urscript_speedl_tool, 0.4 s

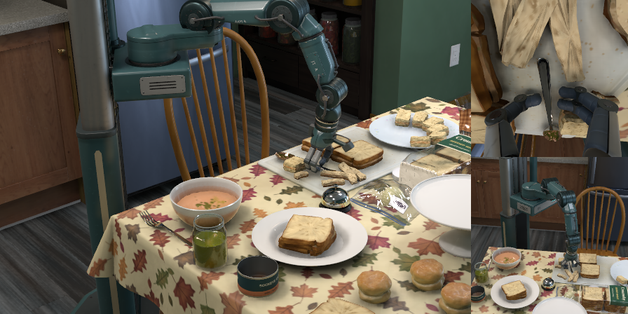R 190 909 1908, -14 98 12, -60 1 -80, 20, tips 0 -17 108, 10 18 109, -10 16 109. Camera 918, -1 41 91, 100 3 0

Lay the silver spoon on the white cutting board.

speedl(in_tool([-0.002, 0.003, 0.001, 0.00, 0.00, 0.00]), a=5)
rq_move(205)
set_thumb([0.000, 0.000, 0.000])
set_index([0.000, -0.002, 0.001])
set_middle([0.000, 0.000, 0.000])
